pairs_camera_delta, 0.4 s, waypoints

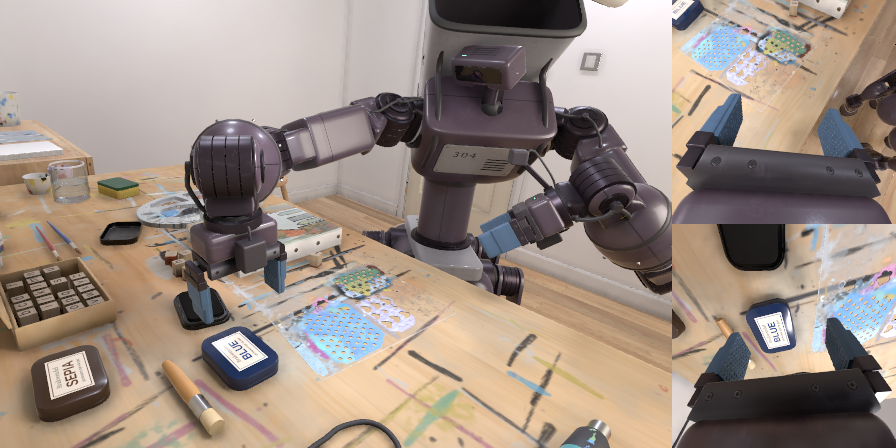R -126 91 562, -2 91 42, 76 -26 59, 94. L 254 23 700, -81 45 38, 35 -15 93, 94. Camera 382, 6 -93 -37

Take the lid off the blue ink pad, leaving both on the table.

R: position x=+6 y=+15 z=-31 rotation rx=-3.0 ry=-3.1 rz=+1.7 | L: position x=+0 y=+0 z=+0
